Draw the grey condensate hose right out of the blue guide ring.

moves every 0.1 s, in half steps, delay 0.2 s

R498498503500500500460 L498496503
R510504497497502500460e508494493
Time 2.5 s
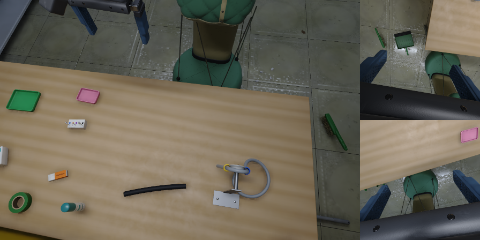C569 R463586331500600500403500524110e366586390 L616586311500600500403500524110e699543406

R528512489496504502460e514474491
R547520480493506502500e523450489 L500498503
R562528474489508504466e532426491
R571532468488510506500e540414490
R576536464486510505500e555430473
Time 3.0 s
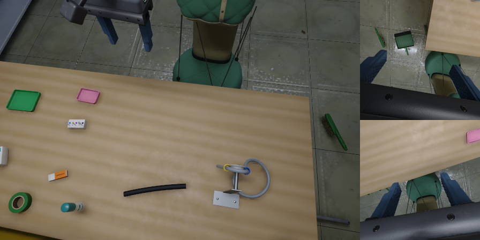C569 R471590327498600497404499528060e369579389 L616586311500600500403500524110e699543406

R579540461486512505500e560466452
R579542461486512505500e564492440
R580542459486510505500e570500435
R581544461486510505500e578500435
R579542461486512505500
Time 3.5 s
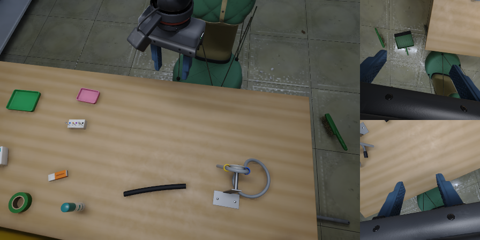C569 R492601316491599486408497538055e383564380 L616586311500600500403500524110e699543406

R581544461486512505500
R580544459486512505500
R578546458486512505500 L498496503
R575548459486512505500
R574548460485510506500
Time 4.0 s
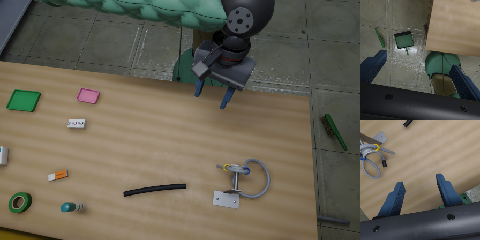C569 R514614304483596476413496549055e403563365 L616586311500600500403500524110e699543406

R573550459485510506500e593512455
R571552458486510505500
R568554456486512505500
R563558455486512505500
R552560456486510505500
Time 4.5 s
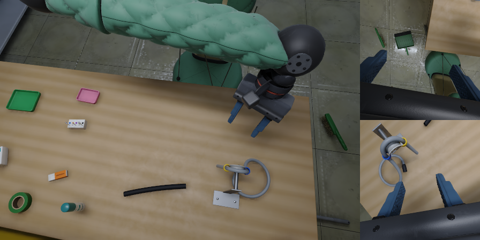C569 R534629292474591467419498558055e427565353 L616586311500600500403500524110e699542406

R536558462489508504500
R520550470493504502500
R505540479
R498524489
R498508496
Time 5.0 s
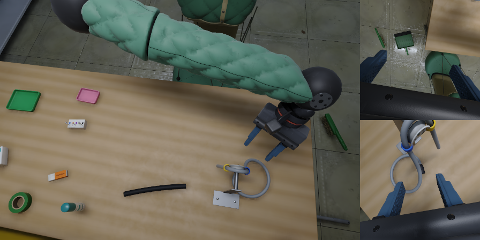C569 R545644282468587462423499564055e445573345 L616586311500600500403500524110e698542406

hold
hold
hold
hold
R498496503
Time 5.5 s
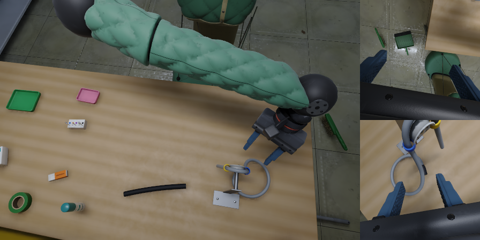C569 R545647280468587462423500564055e446575344 L616586311500600500403500524110e699542406

R496494505
hold
hold
hold
R492518494500502500500
R484540485
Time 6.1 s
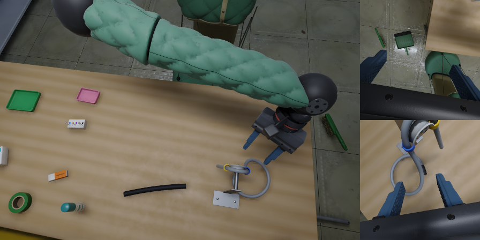C569 R545647280468587462423500564055e446575345 L616586311500600500403500524110e699542406

R480550480
R479552477498502499500
R481544481
R487530488
R492514497
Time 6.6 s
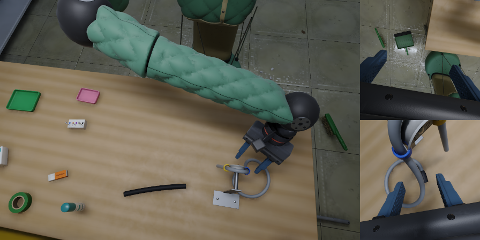C569 R541659275467587462424500565055e445581343 L616586311500600500403500524110e698542406

hold
hold
R499496502500500500460
R499496502500500500460
R499496502500500500460
R499496502500500500460
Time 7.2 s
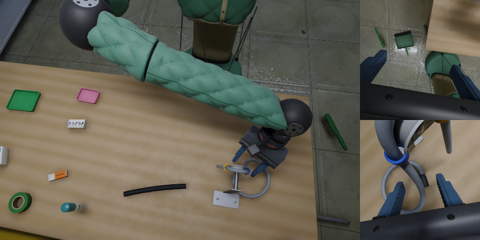C569 R540662273467587462424500565055e444583343 L616586311500600500403500524110e699542406

hold
hold
R499498504
R502506511501496498500
R505516524504492498500
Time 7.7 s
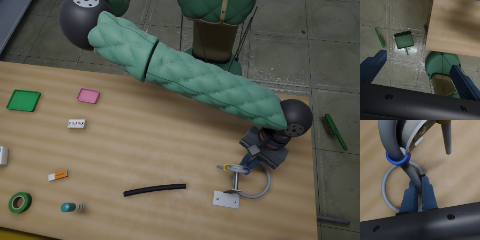C569 R540662273467587462424500565008e444583343 L616586311500600500403500524110e699542406

R501520538510488497500
R496520549514486495500
R488520560515482494500
R478520566515480494500
R473520570518480493500
